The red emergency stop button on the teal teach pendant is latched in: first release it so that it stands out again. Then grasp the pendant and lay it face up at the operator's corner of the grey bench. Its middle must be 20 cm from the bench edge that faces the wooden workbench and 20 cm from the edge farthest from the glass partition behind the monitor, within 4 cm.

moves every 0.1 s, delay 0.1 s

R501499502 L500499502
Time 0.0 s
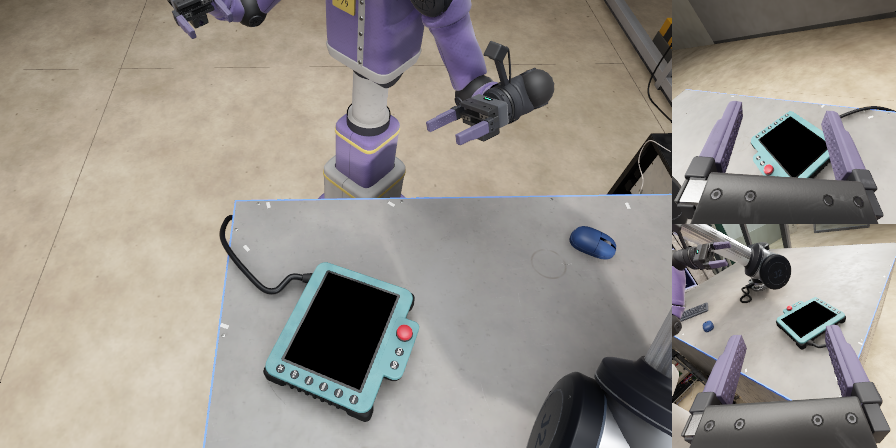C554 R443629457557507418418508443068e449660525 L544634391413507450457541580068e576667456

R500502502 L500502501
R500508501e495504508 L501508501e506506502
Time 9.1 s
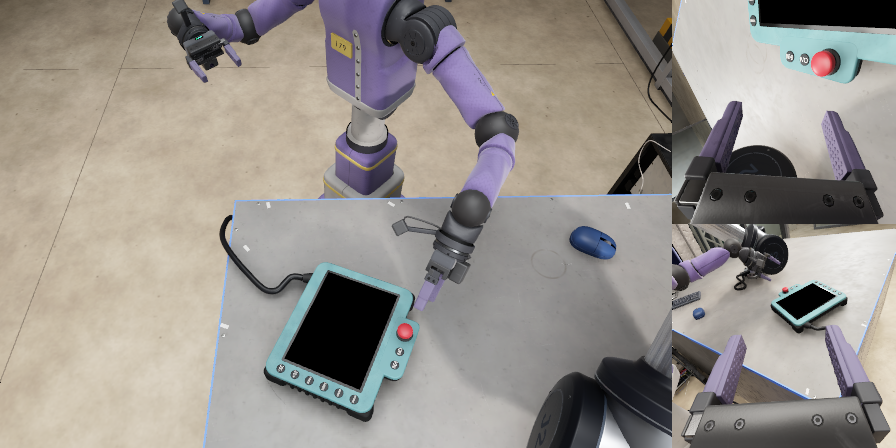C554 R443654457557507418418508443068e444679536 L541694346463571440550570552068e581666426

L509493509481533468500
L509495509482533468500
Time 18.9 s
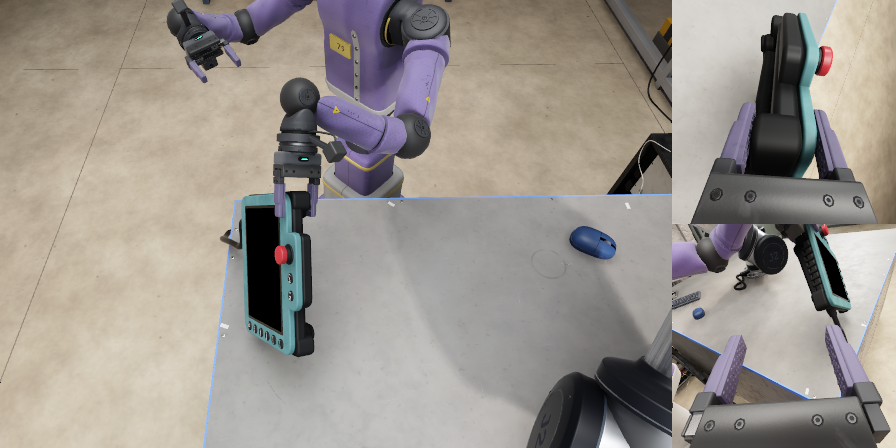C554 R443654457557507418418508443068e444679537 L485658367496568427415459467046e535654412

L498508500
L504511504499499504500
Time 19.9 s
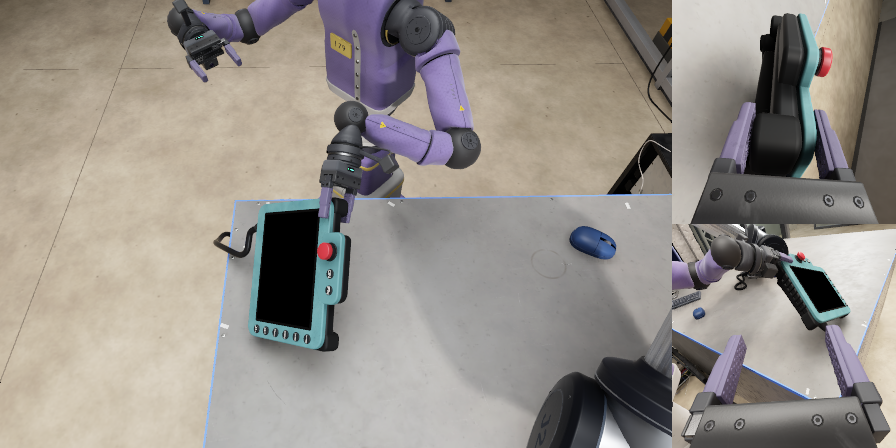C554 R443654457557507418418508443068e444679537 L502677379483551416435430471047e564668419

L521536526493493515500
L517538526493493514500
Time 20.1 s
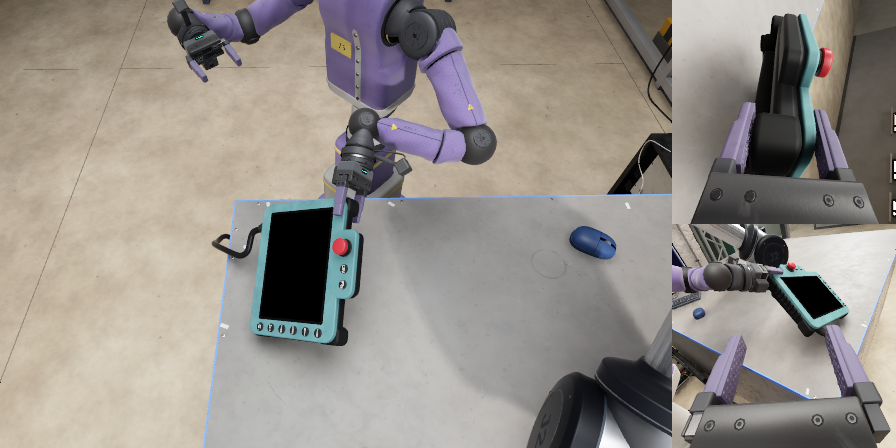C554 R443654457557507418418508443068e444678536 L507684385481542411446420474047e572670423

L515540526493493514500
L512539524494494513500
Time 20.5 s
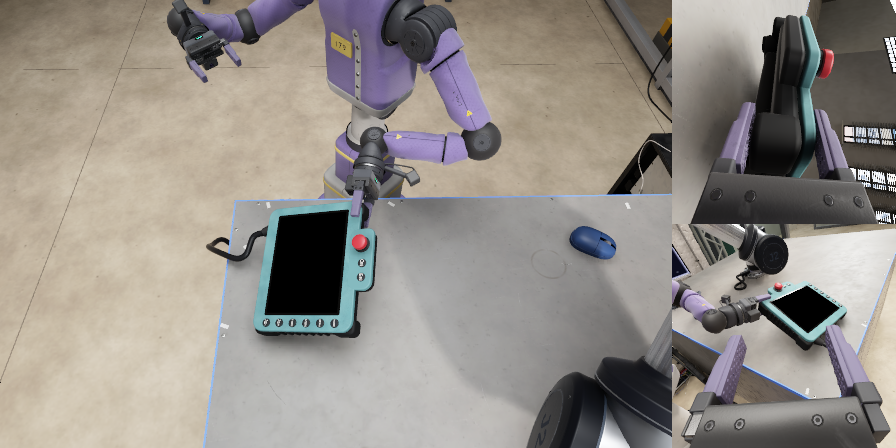C554 R443654457557507418418508443068e444678536 L514701395481524405466407483047e577679434

L504523513499496506500
L502512508501498503500
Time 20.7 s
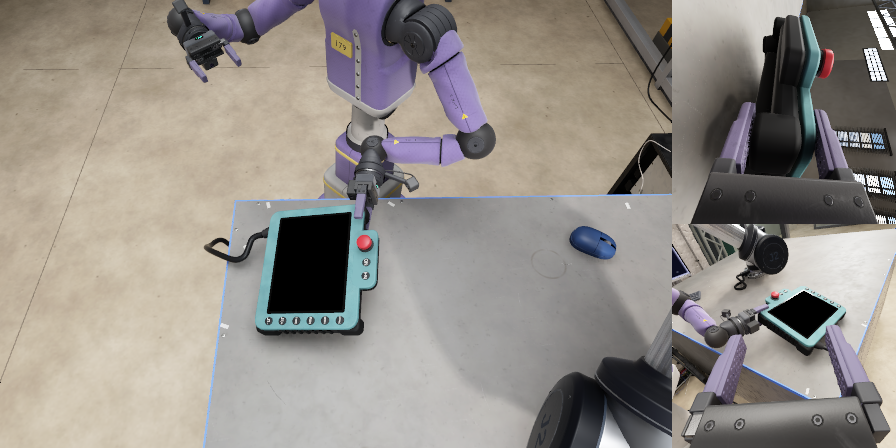C554 R443654457557507418418508443068e444678536 L515708399483518403474404487047e576684439

hold
hold
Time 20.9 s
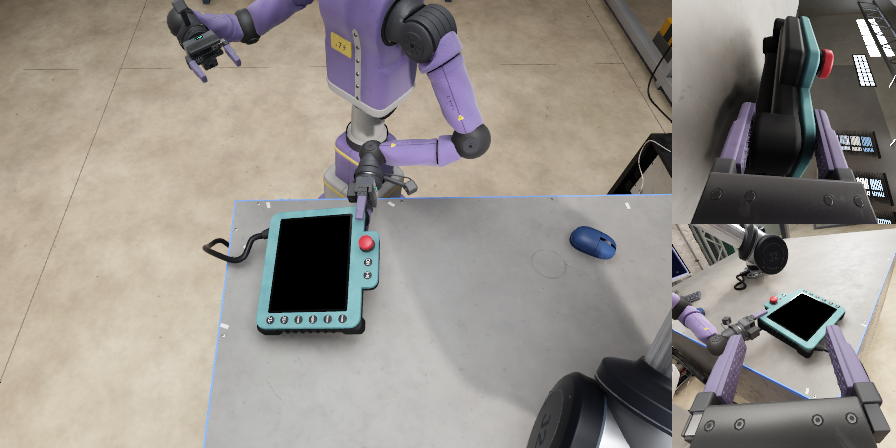C554 R443654457557507418418508443068e444678536 L515711400484515402477403489047e575686441

L501500502
L500501503
L498505508502498501500
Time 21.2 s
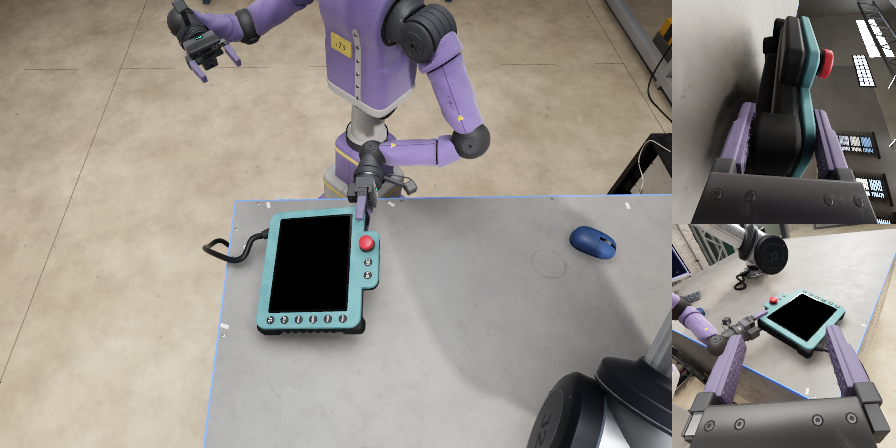C554 R443654457557507418418508443068e444678536 L515711400484515402477403489046e575686441

L495510514500495502500
L492514520499493503500e478519514
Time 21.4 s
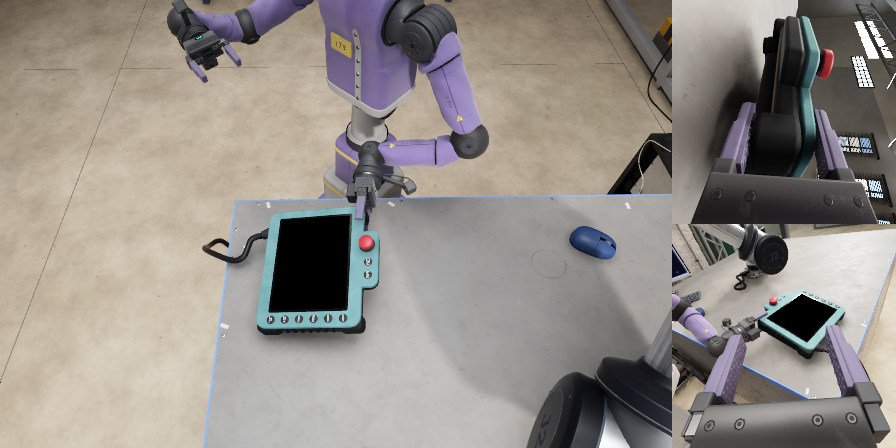C554 R443654457557507418418508443068e444678536 L515712401486514402478403489046e574687442

L490518524498491505500e473520518
L491520522498492506500
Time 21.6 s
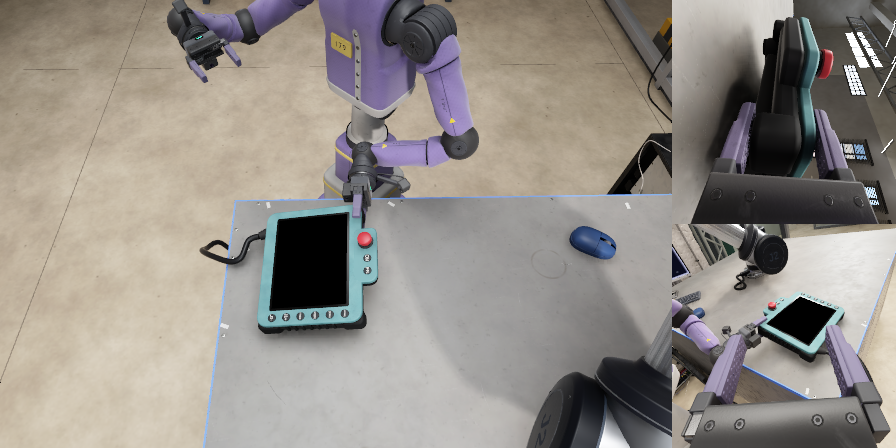C554 R443654457557507418418508443068e444679536 L513716405491510401481402492046e569691446

L494520517498494506500
L498517511498497506500
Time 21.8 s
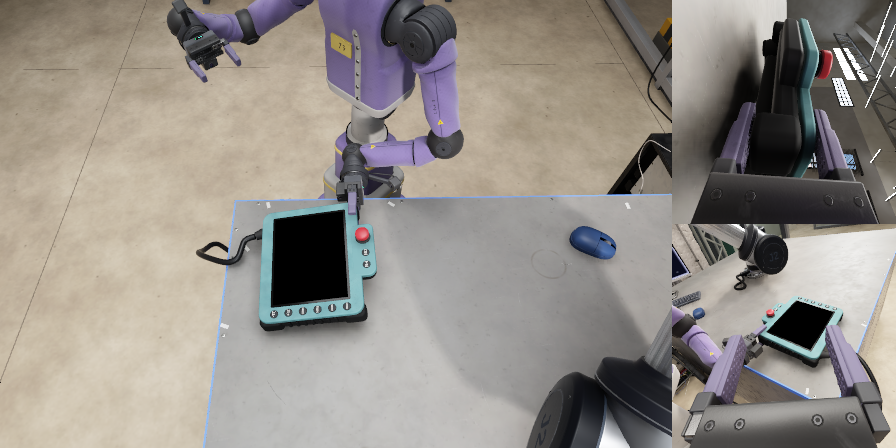C554 R443654457557507418418508443068e444679536 L511720410498505400486401495046e563696450

L500513506500499505500
L501507503
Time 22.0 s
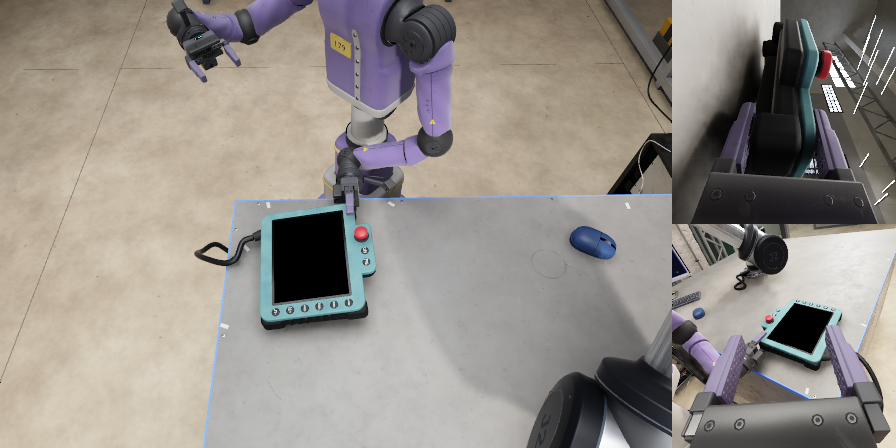C554 R442654457557507418418509443068e444679536 L510725412501501400491400499046e559698454

hold
L500500502502501500500
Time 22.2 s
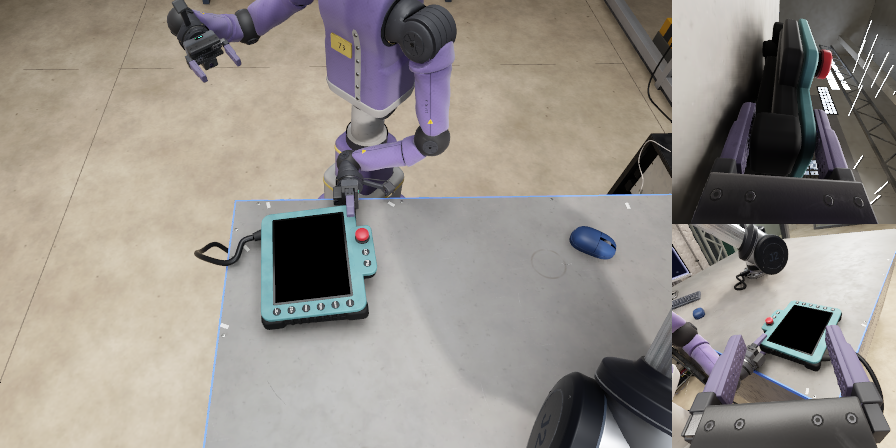C554 R443654457557507418418508443068e444679536 L510726413501500400493400500046e558698455

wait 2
L501499501500500500500
hold
L500498501
hold
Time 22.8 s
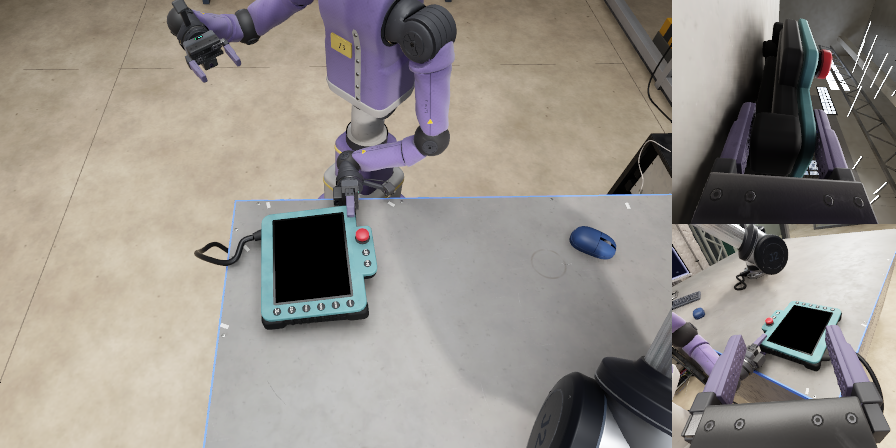C554 R443654457557507418418508443068e444679536 L510726413501500400493400500046e558698455

L500499501500500500510
L501499501500500500504
hold
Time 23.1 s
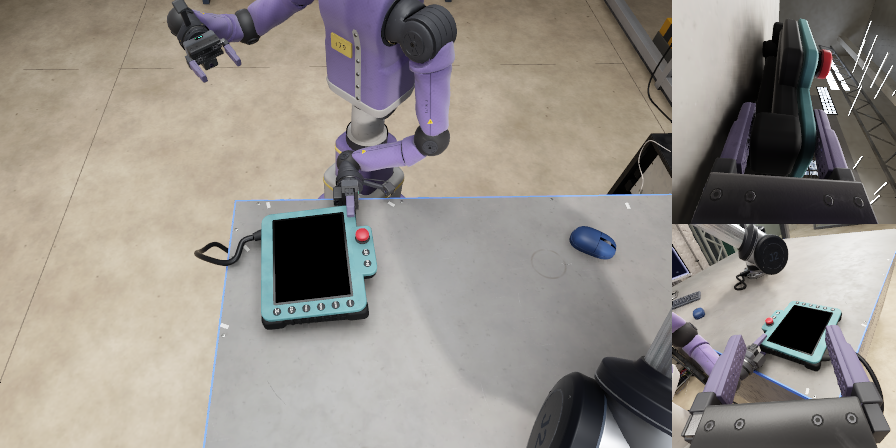C554 R443654457557507418418508443068e444679536 L510726413501500400493400500046e557698455

hold
hold
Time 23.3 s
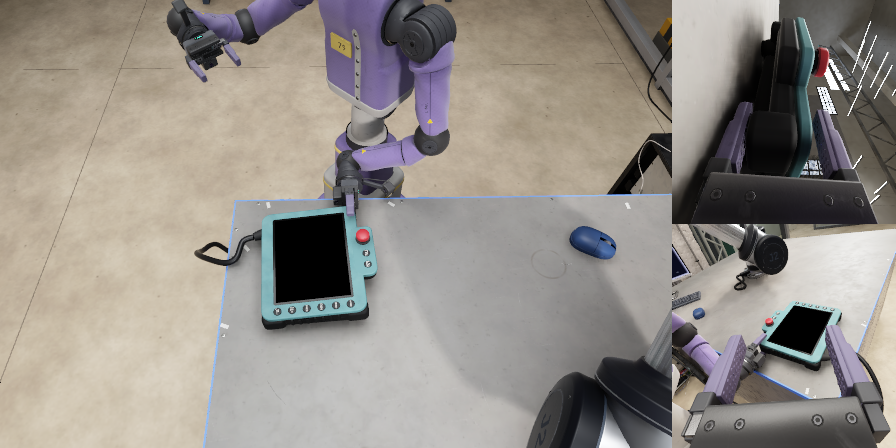C554 R442654457557507418418509443068e444679536 L510726413501500400493400500051e558698455

L501498501501500500500
L501496502502501500517
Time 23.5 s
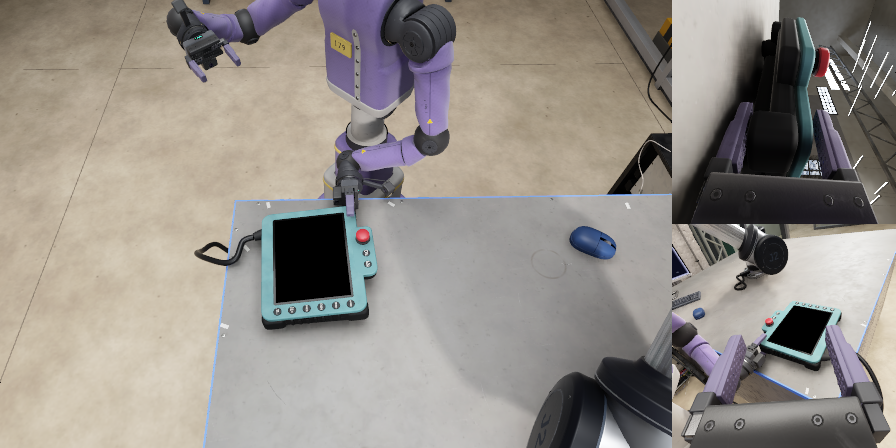C554 R442654457557507418418508443068e444679536 L510726413501500400493400499051e558698455

L501495502
L502496501
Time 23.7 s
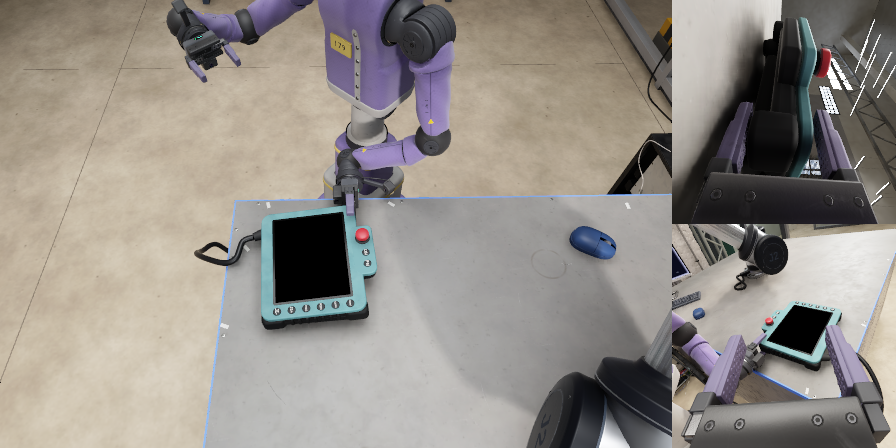C554 R442654457557507418418508443068e444679536 L510726413501502400493400498051e558698454

L508497502
L516498504
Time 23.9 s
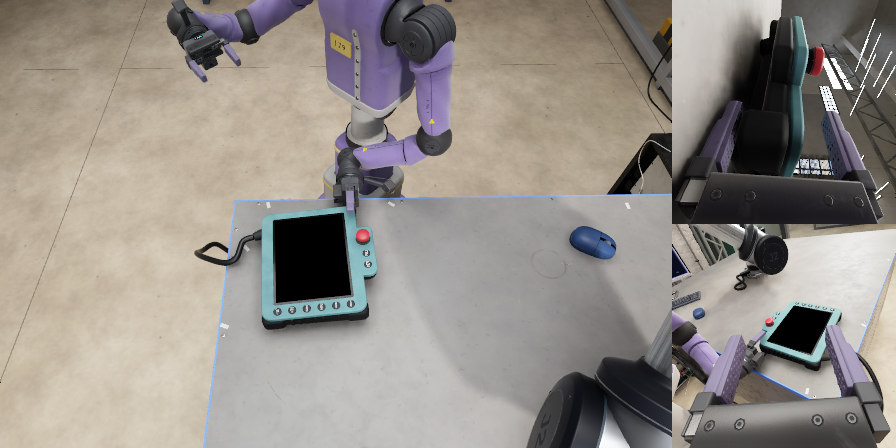C554 R443654457557507418418508443068e444679536 L510725413501502400493400498068e559698454

L524497505
L529494506e526493505
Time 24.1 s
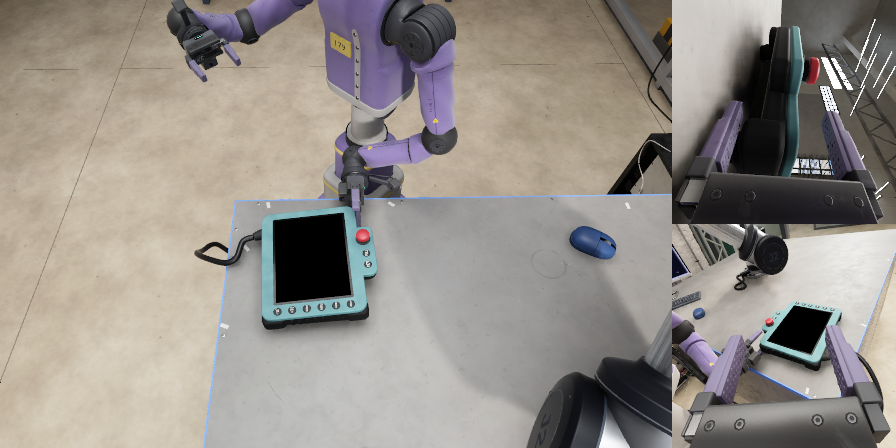C554 R442654457557507418418508443068e444679536 L514724414500502400493400498068e562697454

L528486508501500500500e529492511
L523476511e528490510
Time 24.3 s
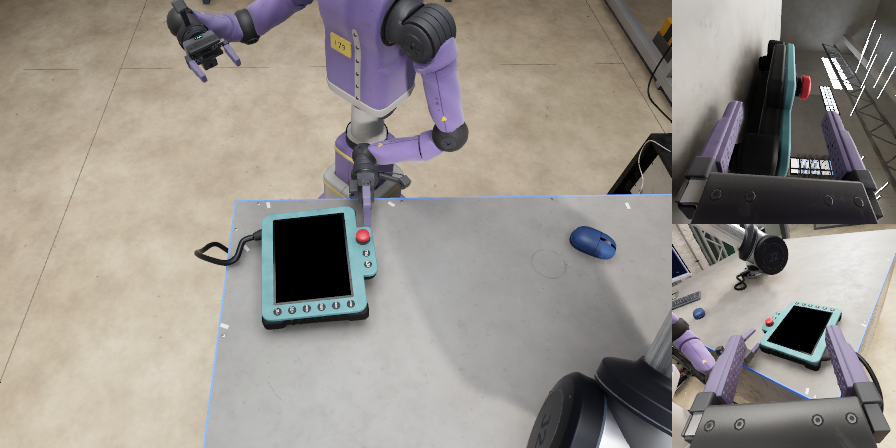C554 R443654457557507418418508443068e444679536 L521723416500503400493400497068e568695455

L518475510e522491508
L513480507500500500500e516493508
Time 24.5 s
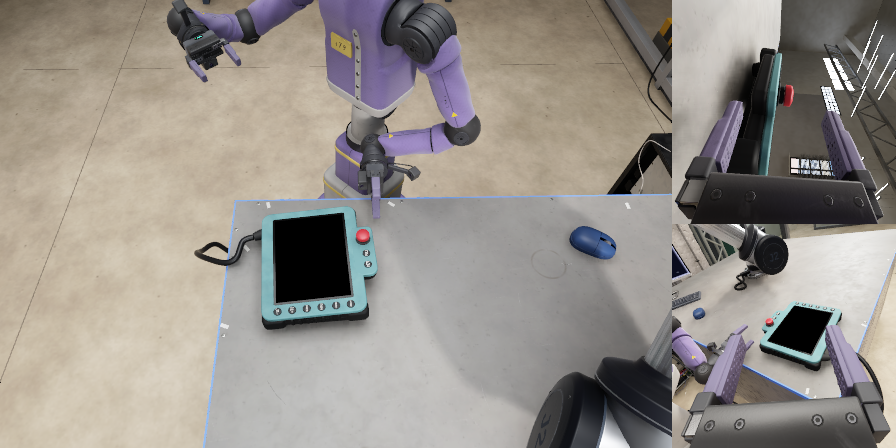C554 R443654457557507418418508443068e444679536 L525717418500504400493400496068e575693458

L507488504e509496506
hold
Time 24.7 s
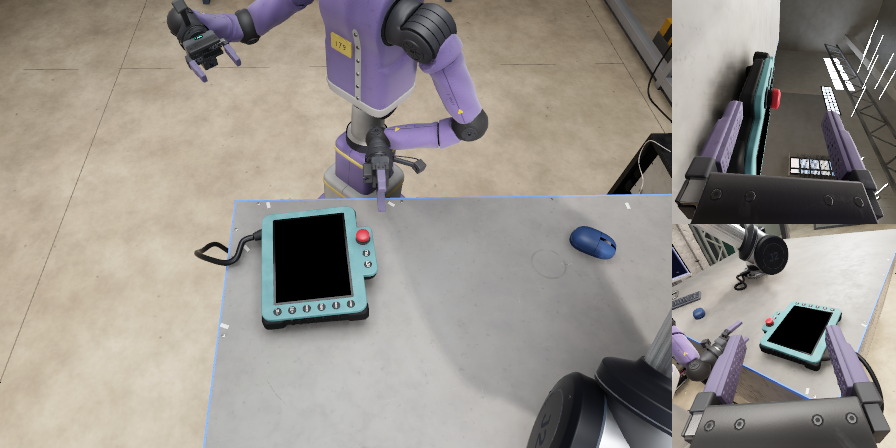C554 R443654457557507418418508443068e444679536 L528713420500504400493400496068e579691459

hold
hold
hold
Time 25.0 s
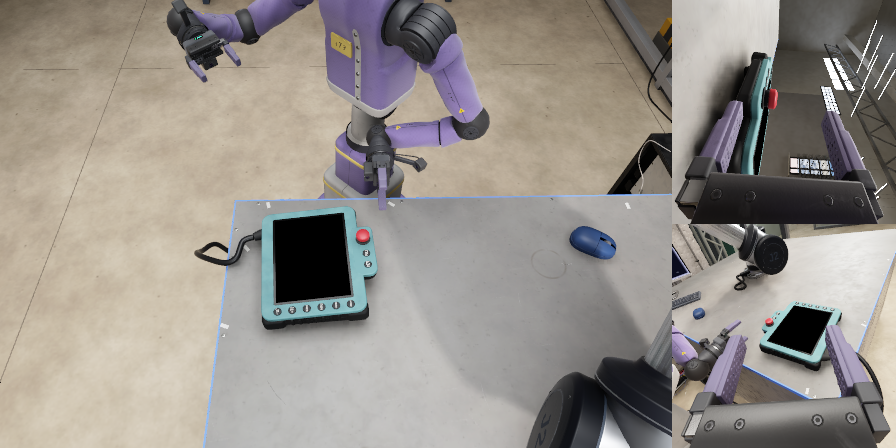C554 R442654457557507418418509443068e444679536 L528713420500504400493400496068e579691460

L502500501
L502501500
L502501500
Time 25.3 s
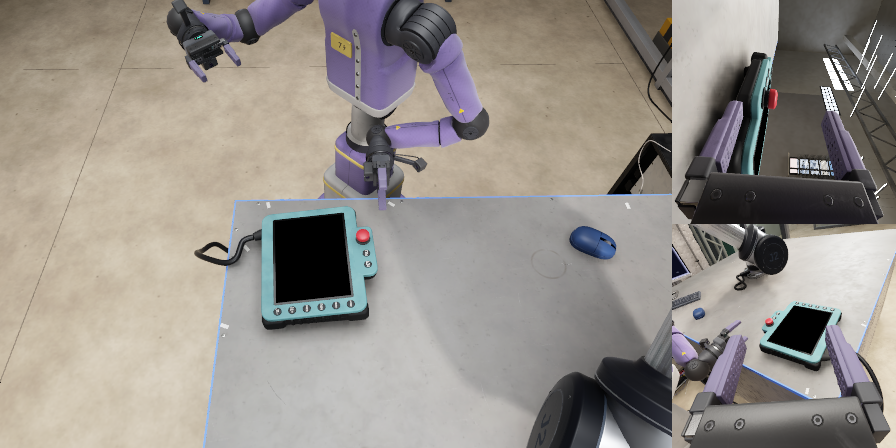C554 R443654457557507418418508443068e444679536 L528713420500504400493400496068e579691460

hold
hold
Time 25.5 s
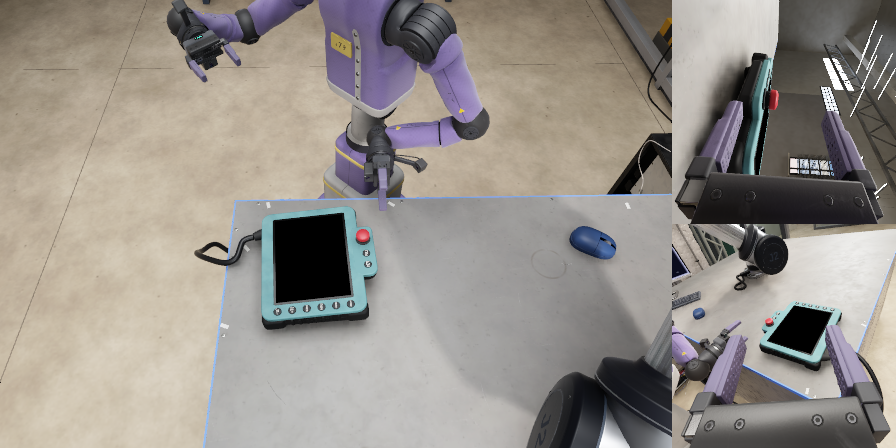C554 R443654457557507418418508443068e444679536 L528713420500504400493400496068e580691460

hold
hold
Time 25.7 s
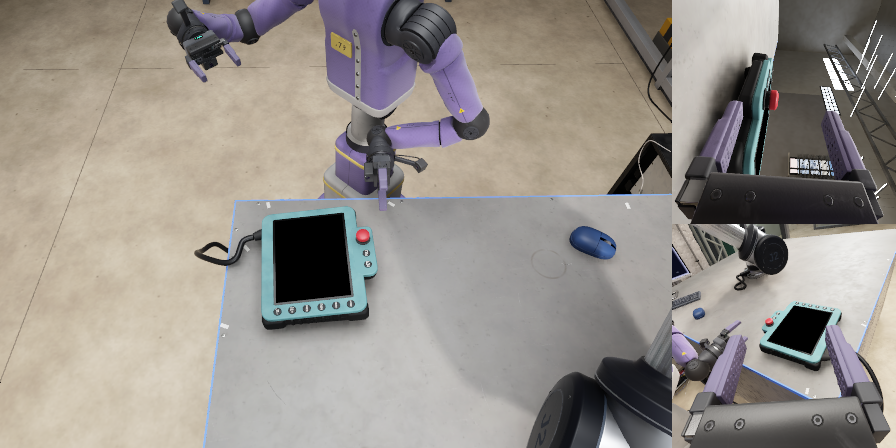C554 R443654457557507418418508443068e444679536 L528713420500504400493400496068e580691460

hold
hold
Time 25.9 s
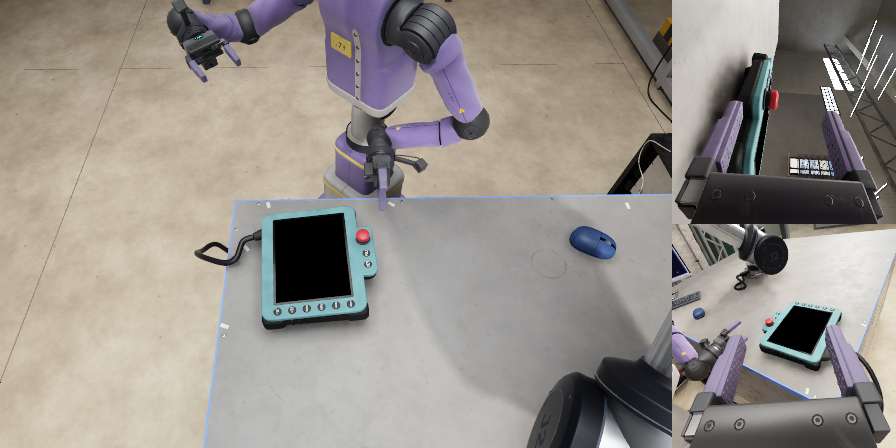C554 R443654457557507418418508443068e444679536 L528713420500504400493400496068e580691460

hold
hold
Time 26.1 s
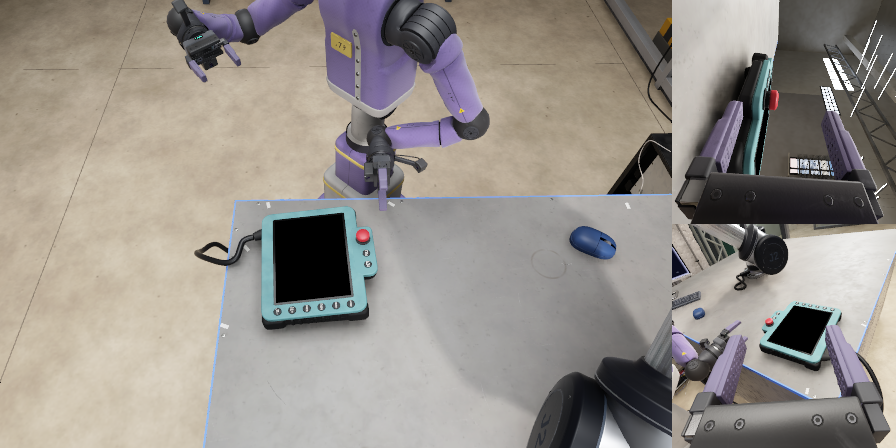C554 R443654457557507418418508443068e444679536 L528713420500504400493400496068e580691460

done
